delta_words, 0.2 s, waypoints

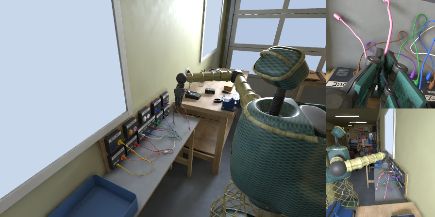R 112 706 1365, -10 99 -3, -57 -8 -82, 3. Base. Camera 942, -1 48 88, 100 2 0

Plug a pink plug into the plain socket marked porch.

R left 30 down 10 near 50 ccw 7 close 3 B500500500
